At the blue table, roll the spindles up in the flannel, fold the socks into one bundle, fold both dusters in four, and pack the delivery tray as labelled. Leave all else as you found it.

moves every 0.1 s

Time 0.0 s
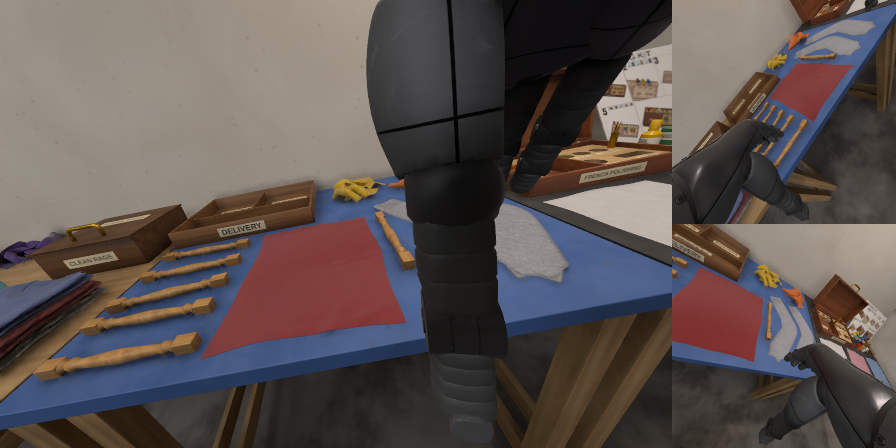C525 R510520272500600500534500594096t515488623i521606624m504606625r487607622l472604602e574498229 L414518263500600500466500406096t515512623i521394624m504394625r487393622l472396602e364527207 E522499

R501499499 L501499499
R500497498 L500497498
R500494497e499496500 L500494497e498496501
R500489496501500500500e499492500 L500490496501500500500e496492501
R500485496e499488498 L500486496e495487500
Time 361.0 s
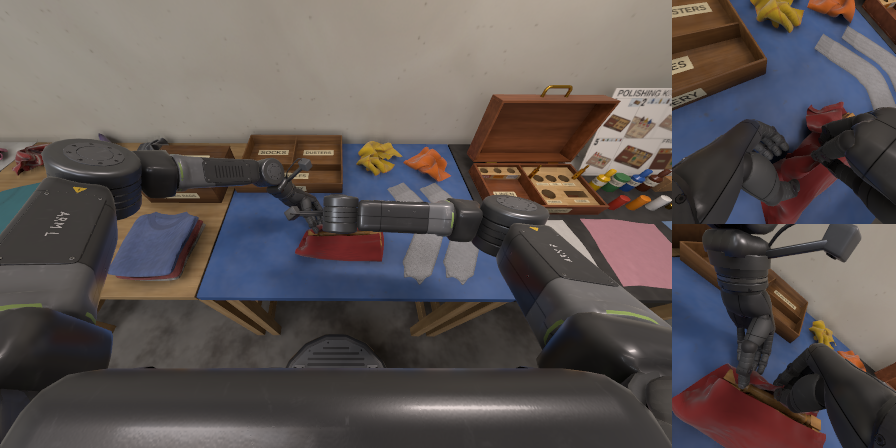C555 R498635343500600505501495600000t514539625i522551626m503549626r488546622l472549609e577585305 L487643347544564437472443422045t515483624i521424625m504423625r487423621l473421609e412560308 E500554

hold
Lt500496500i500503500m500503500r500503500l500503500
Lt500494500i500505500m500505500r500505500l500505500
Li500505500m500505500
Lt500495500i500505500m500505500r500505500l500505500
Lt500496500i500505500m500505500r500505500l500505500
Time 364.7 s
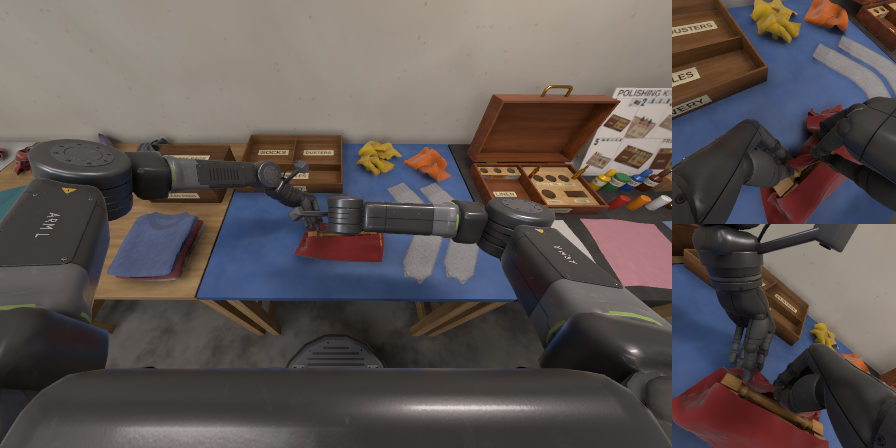C555 R498635345495600507498492600000t514539625i522551626m503549626r488546622l472549609e580585305 L486643348545570444470453417000t513462626i521449626m504450626r487453622l472451609e409559307 E500554

R502500506503495507500 L495495503515501496500
R502500506503495507500 L496496503516501496500
R502501506504495507500 L496496503517501496500
R502501506504495507500 L495497503518501497500e490493495
R503501506504495507500 L495498503518501498500e495488498
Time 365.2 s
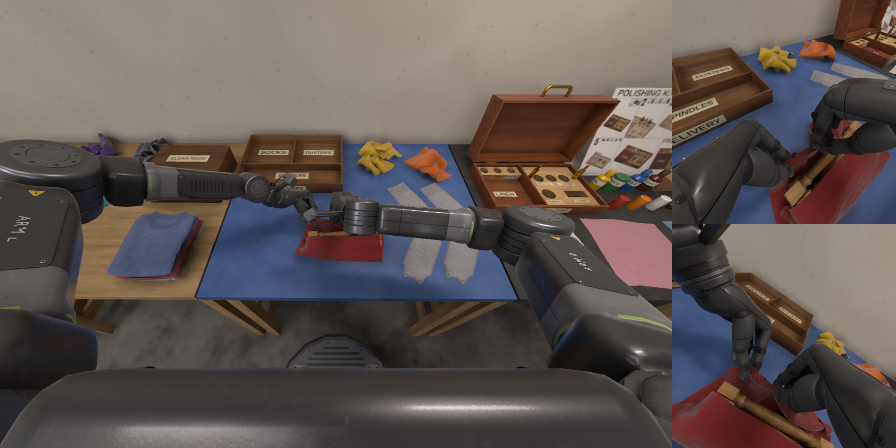C555 R498636349482598512490486598000t514539625i522551626m503549626r488546622l472549609e587587301 L484642351549581467466483407000t514462626i521449626m504450626r487453622l472451609e401557303 E500554

R503501507504495507500 L496498503518501499500
R504502510505495507500 L497498502517502499500
R504503512505495507500 L497499502517502499500e518475510
R504504513505495506500 L496500502516502499500
R504503512505496505500 L495500503514501500500e507494503
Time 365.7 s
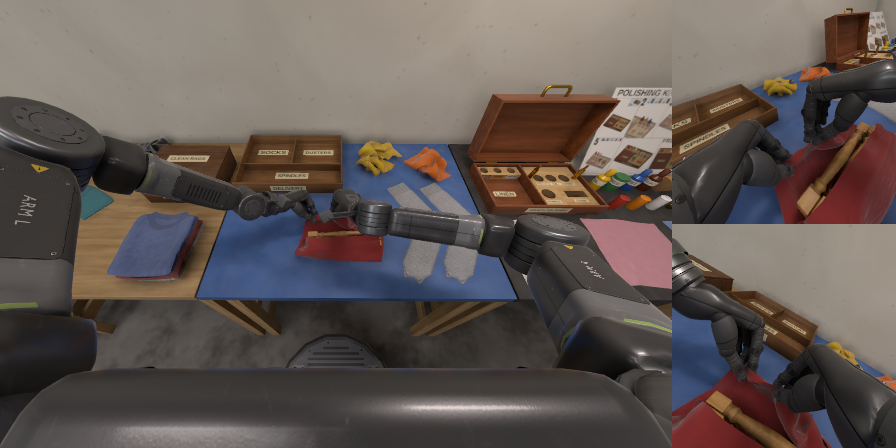C555 R498638354470594517483477596000t514539625i522551626m503549626r488546622l472549609e592589297 L482641354550586489463510408000t514461626i521448626m504450626r487453622l472451609e407546306 E500554

R504503510504497504500 L495500502511501501500e500502500
R503501507 L495500500508501501500
R503500504501500501500 L496501499504500500500
hold
R504499501501500500500 L498500499500500501500
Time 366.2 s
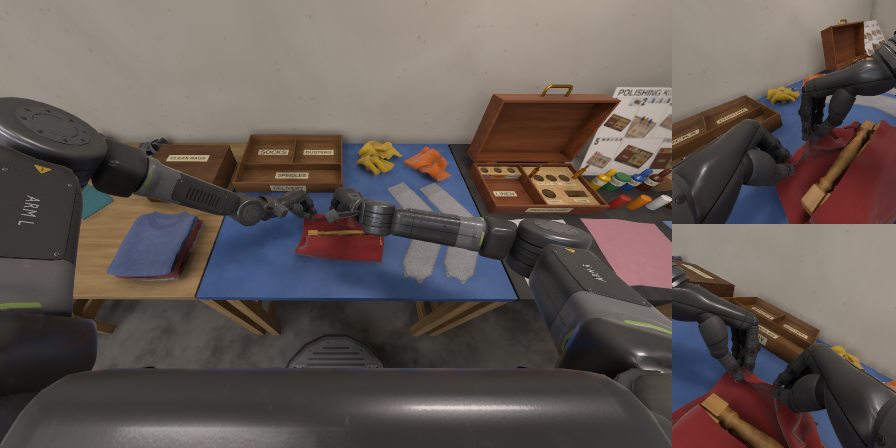C555 R498639357465592520481473594000t514539625i522551626m503549626r488546622l472549609e593590296 L481641355551586500463522410000t515461626i521447626m504450626r487453622l472451609e407546306 E500554

hold
hold
hold
R503498499 L499500497
R503497497 L500499496e494503497
R503496495 L500499494
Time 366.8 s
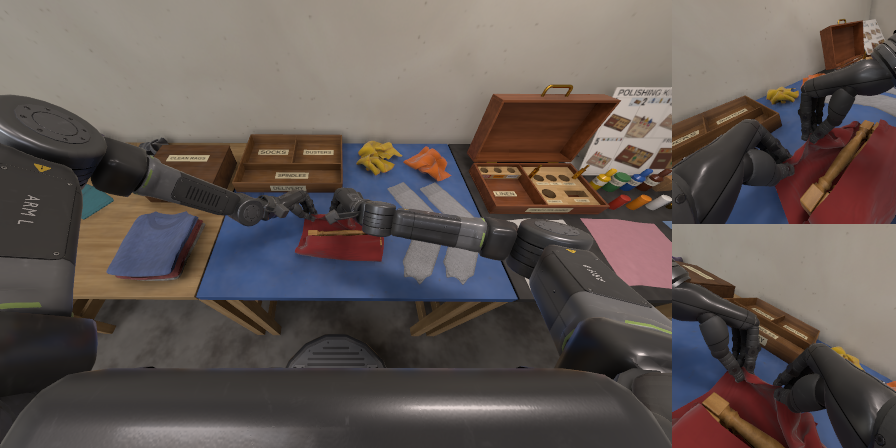C555 R498639356465592520481472594000t514539625i522551626m503549626r488546622l472549609e594590296 L482641355550587500462522410000t515461626i521447626m504450626r487453622l472451609e407546306 E500554

R503495493500501499500 L500498493
R503494491 L501498491
R503494490e504496500 L502497490499500500500e498497499
R502494488 L502496489e495499497
R501494487 L501496488e495499497
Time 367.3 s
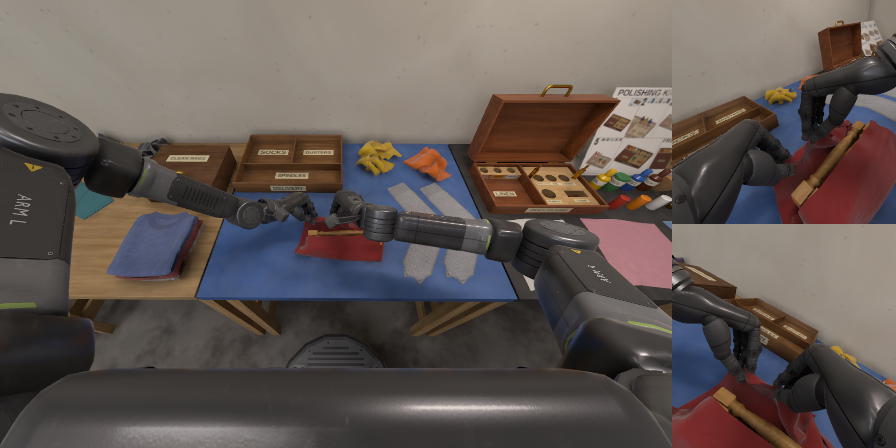C555 R499637352466592520481472594000t514539625i522551626m503549626r488546622l472549609e595589295 L482640350550586500462521410000t515461626i521447626m504450626r487453622l472451609e405544306 E500554

R501495486 L500496487e495498497
R501496486 L500497487e495498497
R501496486 L500497488e493499496
R501497486 L500498487e493501496
R501497486 L500497488e493499496
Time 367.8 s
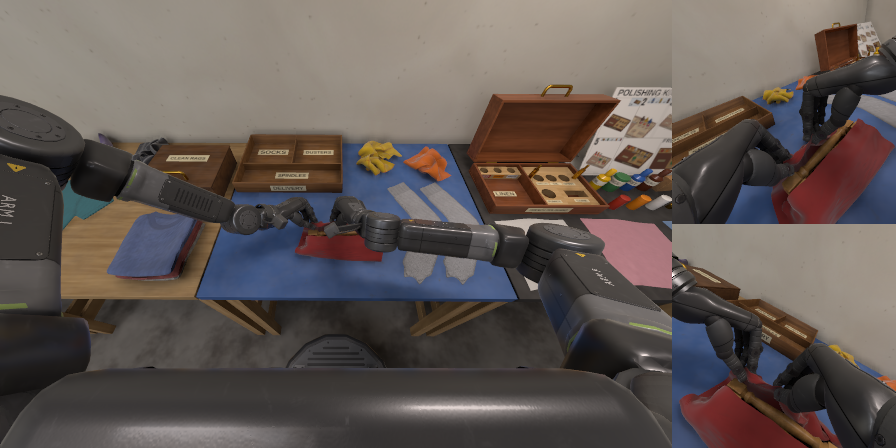C555 R499635345466592520481472594000t514539625i522551626m503549626r488546622l472549609e597590293 L483638344550587499462521410000t515461626i521447626m504450626r487453622l472451609e403543304 E500554

R500498486 L500497488e495498497
R500499485 L500497487e495499497
R501500485 L500498487e493500496
R500502485 L500499488e495502497
R500504486 L500501487e495504497
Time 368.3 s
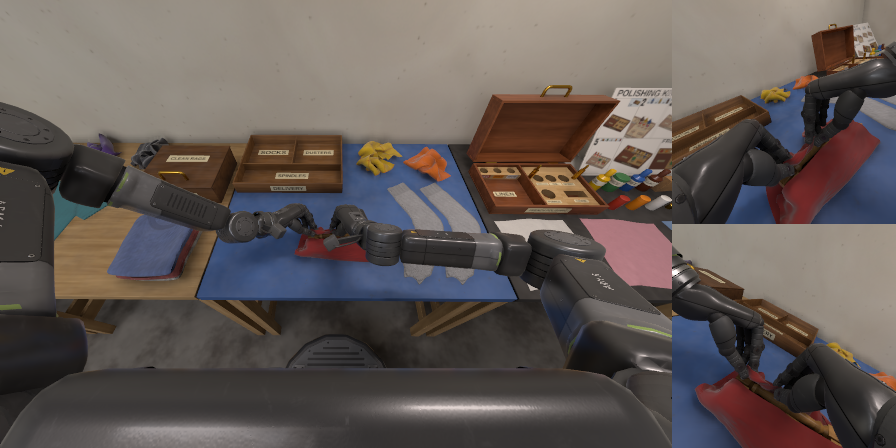C555 R499636337466592520481472594000t514539625i522551626m503549626r488546622l472549609e598592291 L483638338550587499462521410000t515461626i521448626m504450626r487453622l472451609e400544303 E500554

R500504488 L500500489e495504497
R501506490 L500503490e498505499
R501506492 L500503492e497507499
R500506494 L500504493e495508497
R500505495 L499503495e495507497
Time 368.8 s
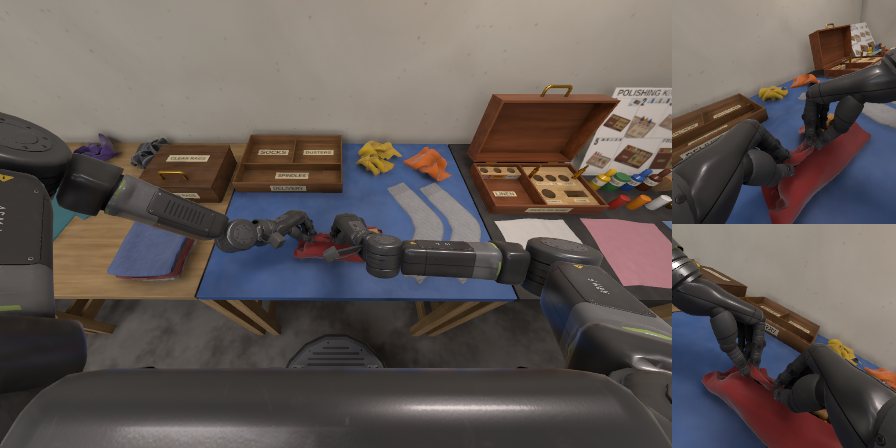C555 R499639333466592520481472594000t514539625i522550626m503549626r488546622l472549609e598595289 L483640334550587499462521410000t514461626i521448626m504450626r487453622l472451609e398546301 E500554

R500503496 L499502496e496508497
R501501497 L500500497e497504498
Le499502499
hold
L500499499
hold
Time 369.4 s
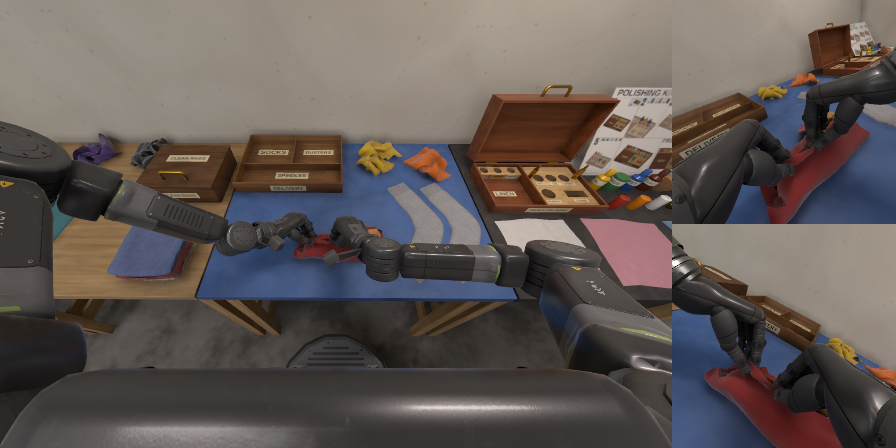C555 R499640332466592520481473594000t514539625i522551626m503549626r488546622l472549609e598595289 L482640333550587499462521410000t515461626i521448626m504450626r487453622l472451609e397548301 E500554

hold
Lt502478492i499514495
Lt502488495i500505498m500499499r500493501l499494501
Lt501506499i501491501m500490500r499480502l498485501
Lt500517499i500480500m500478500r498472502l499478501
Lt500520499i500479500m500481500r500481500l501479499
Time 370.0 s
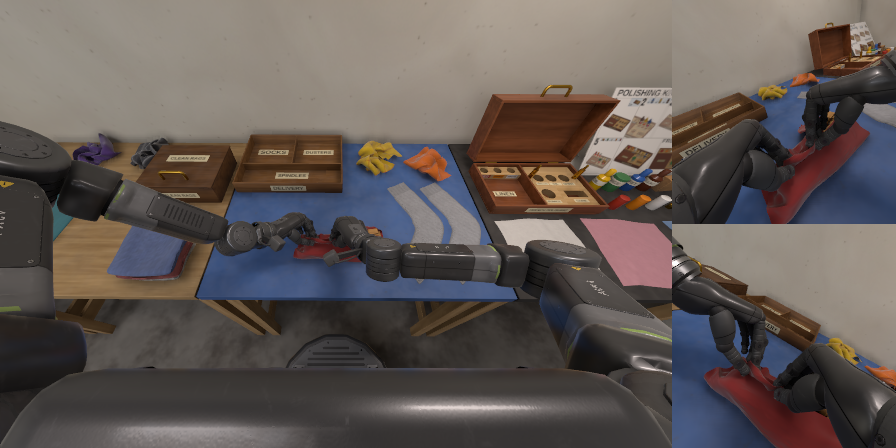C555 R499640332466592520481473594000t514539625i522550626m503549626r488546622l472549609e598595289 L482641333550587499462521410010t515465625i521442628m504440626r486436624l470437611e397548301 E500554

Li500483498r502493498
Lt500507500i500492498m500494500r502497498l502493499
hold
hold
hold
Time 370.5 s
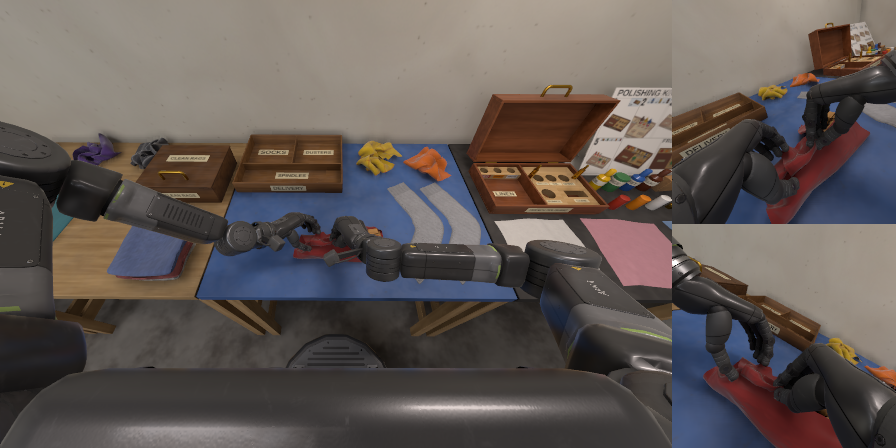C555 R499640332466592520481472594000t514539625i522550626m503549626r488546622l472549609e598595289 L482640333550587499462521410040t515481625i521426625m504426626r488425622l473423609e397548301 E500554

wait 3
R500499499
hold
hold
L498496501498499500500
L496492503496498500500
L493488506494497501500
L491487507493496501500
L491488511490495501500
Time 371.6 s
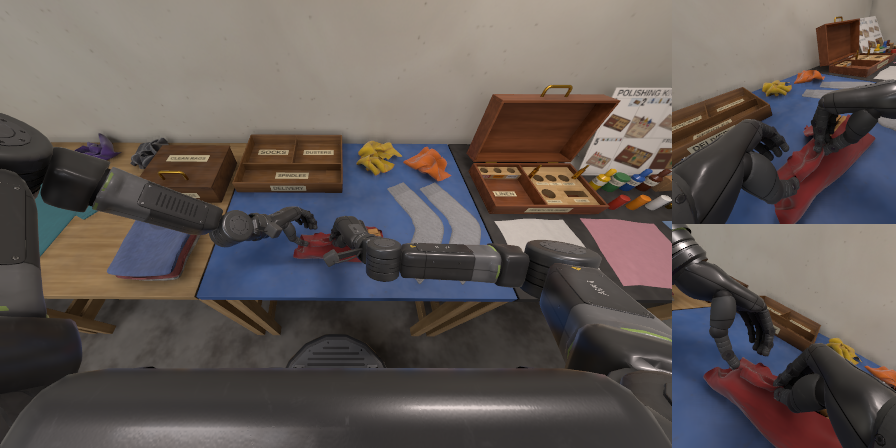C555 R499640332466592520481472594000t514539625i522550626m503549626r488546622l472549609e598595289 L480636335550587494466513407040t515481625i521426625m504426626r488425622l473423609e396542300 E500554

L491493513488495501500e503485500
L493496514487495501500e504488501
L494498513487495500500e505491502
L496499508492497500500
L499498503
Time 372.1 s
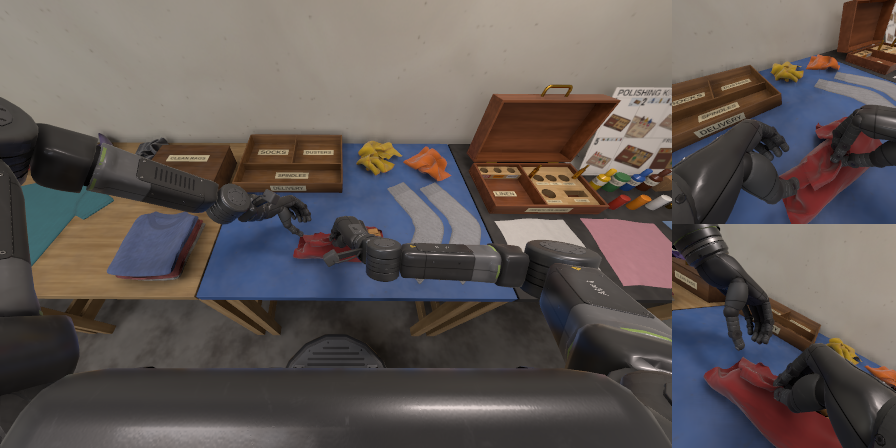C555 R499640332466592520481473594000t514539625i522550626m503549626r488546622l472549609e598595288 L476635341550584480474493404040t515481625i521426625m504426626r488425622l473423609e398537300 E500554

hold
hold
hold
hold
L503500500499502501500t500493500i500504501m500505500r500505500l500504500
L506501501499505502500
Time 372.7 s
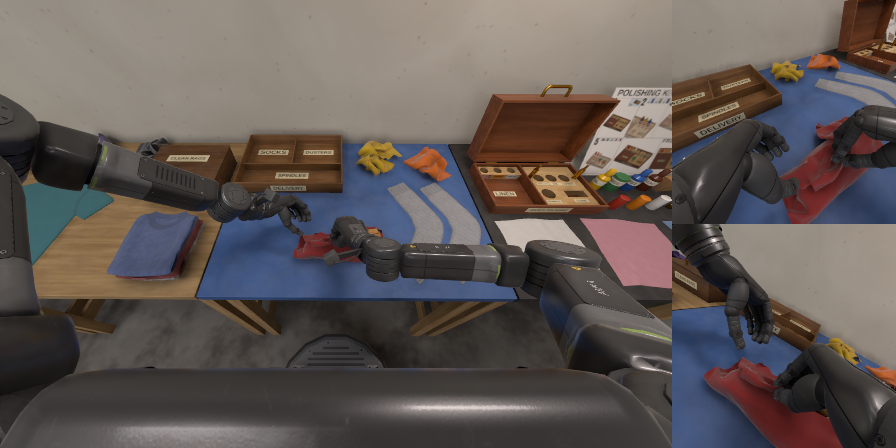C555 R499640332466592520481473594000t514539625i522550626m503549626r488546622l472549609e598595289 L476635342550584479473492404039t515480625i521426625m504427626r488426622l473424609e400536301 E500554

L509502502498509504500i500505500m500505500r500505500l500504500
L512502502497511505500t500496499m500502499l500504500
L513501501497511505500t500500499i500503500m500501500
L511501500498509506500i500502500e516498508
L509502499497508506500t500501500i500501500e514501507
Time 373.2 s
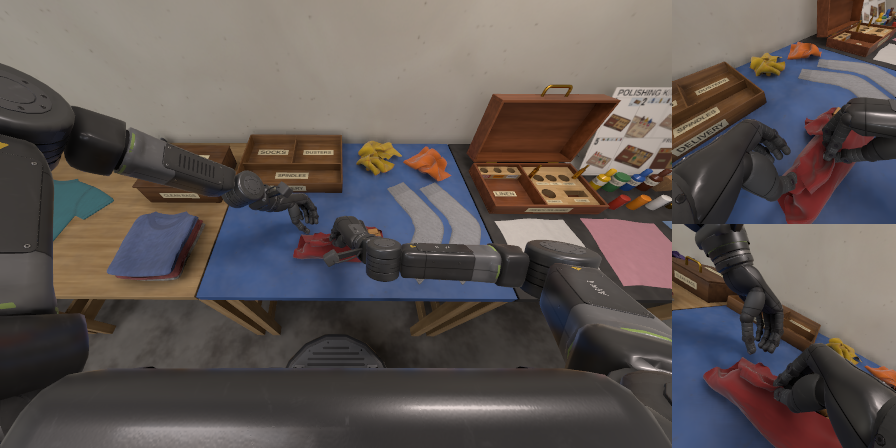C555 R499640332466592520481473594000t514539625i522550626m503549626r488546622l472549609e598595288 L481636342538587468458485411027t515474624i521432626m504431625r488431622l472430609e408535305 E500554

L510506499496508506500
L510509498495507505500
L509510496495504504500e510509506
L507510494496502503500e507512505
L505507495497501502500e504509503
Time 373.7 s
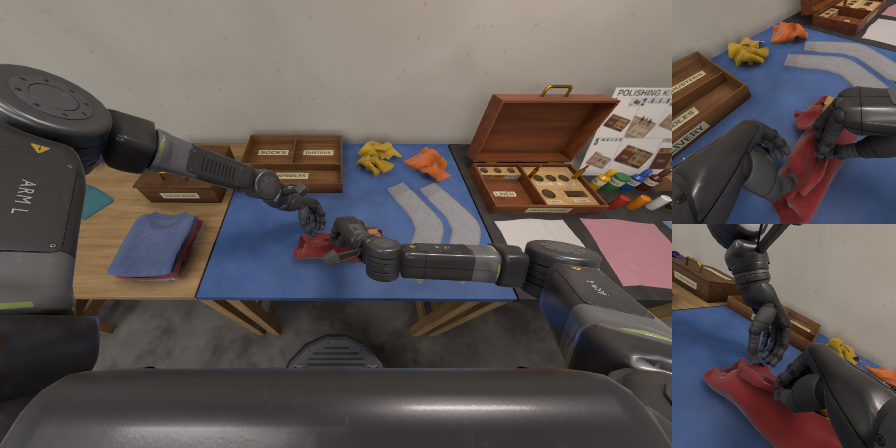C555 R499640332466592520481472594000t514539625i522550626m503549626r488546622l472549609e598595288 L485641341527586457451474417027t515474624i521432626m504432626r488431622l472430609e414539309 E500554

L503505496497500501500e503506502
Le501504501
hold
hold
hold
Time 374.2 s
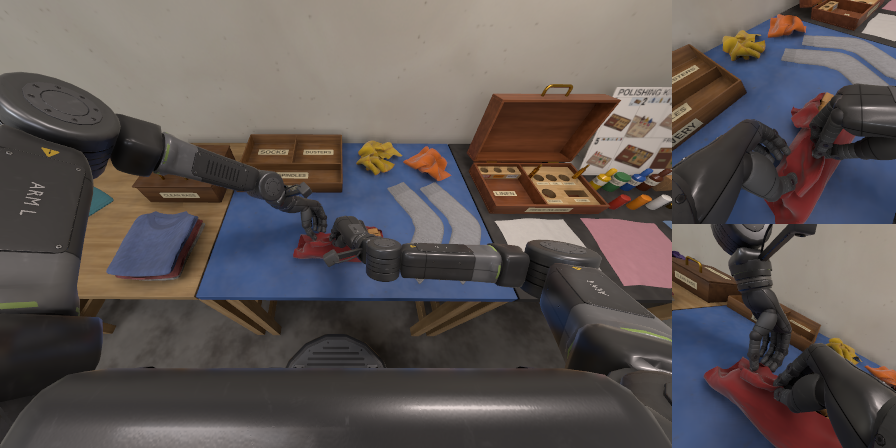C555 R499640332466592520481473594000t514539625i522550626m503549626r488546622l472549609e598595288 L486642340526585454451471418027t515474624i521432626m504432626r488431622l472430609e415541310 E500554

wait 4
L499500499
hold
hold
hold
Lt500497500i500505500m500505500r500505500l500505500
L500499499500501501500t500496500
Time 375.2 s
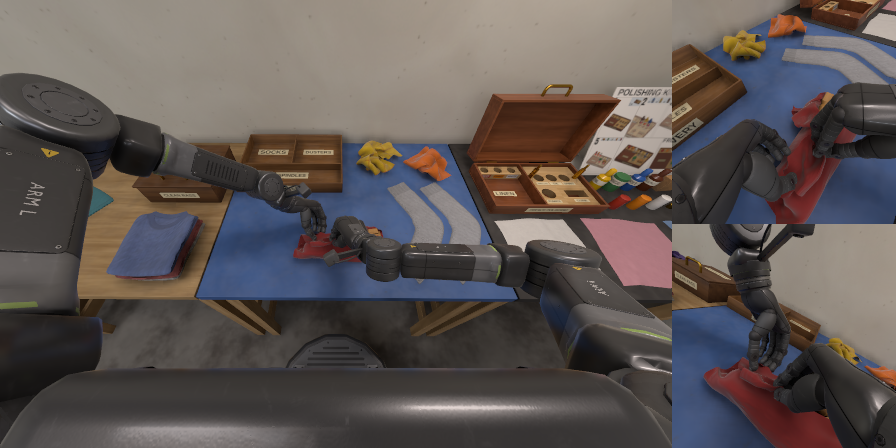C555 R499640332466592520481472594000t514539625i522550626m503549626r488546622l472549609e598595288 L486643340526585454451471418024t515473624i521434626m504434626r488434622l472432609e415541310 E500554

L501500499i500506500m500506500r500505500l500506500e499503500
Lt500497501i500506500m500506500r500505500l500506500e496505499
Lt500497501i500506500m500506500r500505500l500506500
Lt500496500i500506500m500506500r500505500l500506500
L500499499t500494500i500506500m500506500r500505500l500506500
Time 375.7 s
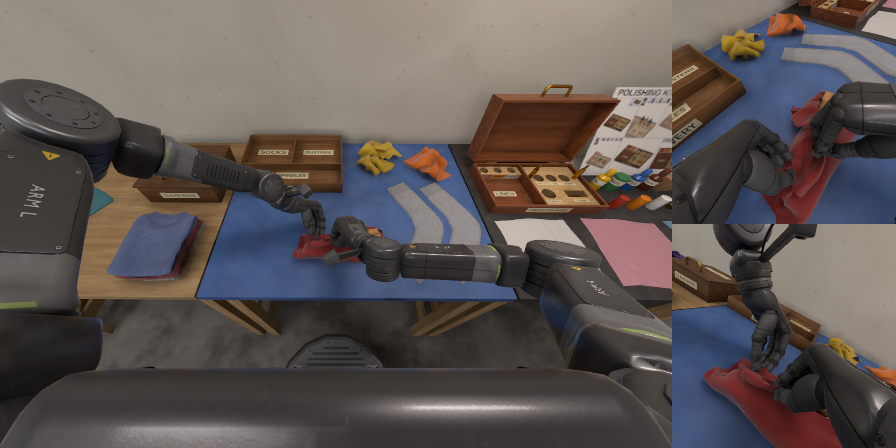C555 R499640332466592520481473594000t514539625i522550626m503549626r488546622l472549609e598595288 L486643340525585454451471418011t515468625i521442626m504442626r488441622l472440610e414542309 E500554

Lt500494500i500506500m500506500r500505500l500506500
Lt500494500i500507500m500506500r500505500l501506500
Lt500494500i500507499m500506500r500505500l501506500
Lt500494499i500506498m500506499r500505500l500505500
Lt500492499m500505499r500506500
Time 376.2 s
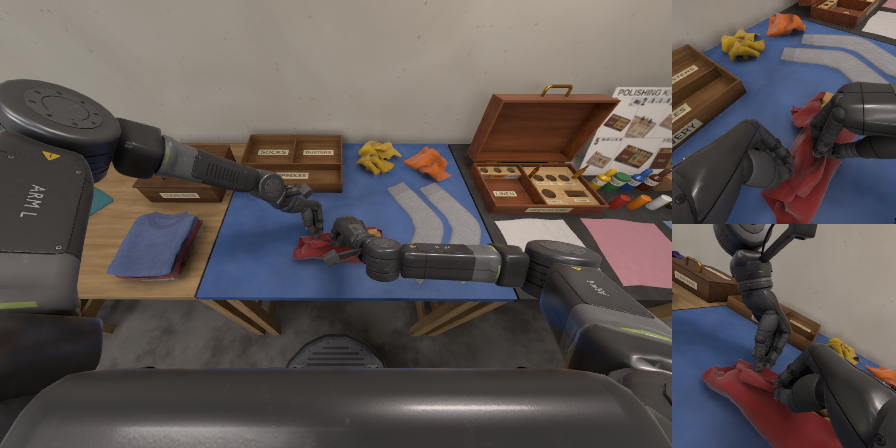C555 R499640332466592520481472594000t514539625i522550626m503549626r488546622l472549609e598595288 L486643340525585454451471418000t515462625i522449626m504450626r488449622l472450610e414542309 E500554

Lt500493499i499503499m500502499r500505500
Lt501490497i499506498m500503498
Lt502483494i498511496m500505497
Lt502479492i499513495m500507497
hold
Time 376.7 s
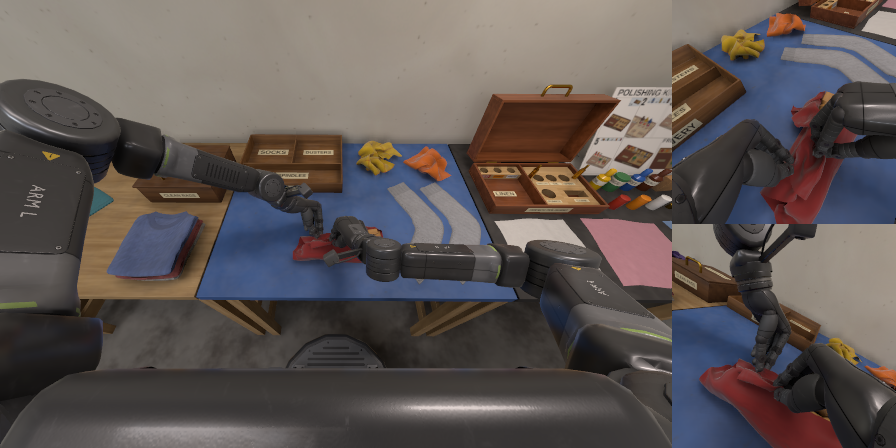C555 R499640332466592520481472594000t514539625i522550626m503549626r488546622l472549609e598595288 L486643340525585454451470418000t514459625i522449626m504452626r488453622l472451610e414542309 E500554

hold
Lt502480492i497513495
hold
hold
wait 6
Rt503519493m502494497r500501500l500501500
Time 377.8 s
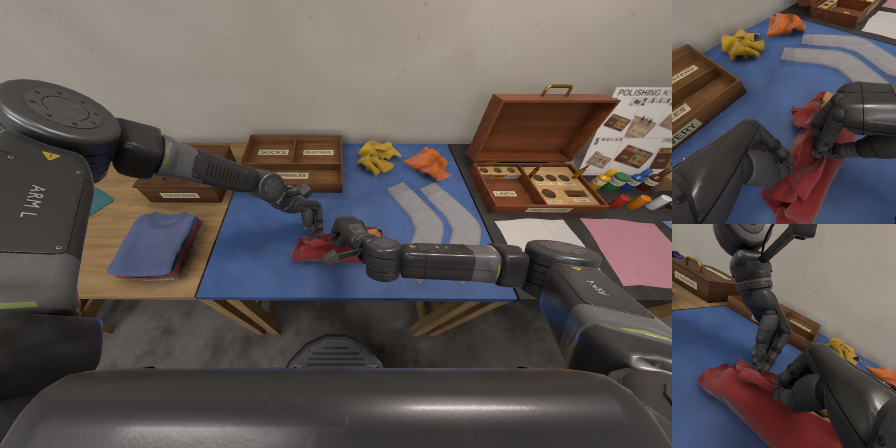C555 R499640332466592520481472594000t514539625i522550626m503549626r488546622l472549609e598595288 L486643340525585454451470418000t513458625i521449626m503452626r488453622l472451610e414543309 E500554

Rt502509496i499498498m501502498r499507500l498507501
Rt501494499i499513501m500513500r499517500l498516501
Rt501485500i500519501m500517501r500517500l500524500
Rt501483500i499518500m500514500r500518500l501517499
Rt500488500i500514499m500511499r501510500l502508499
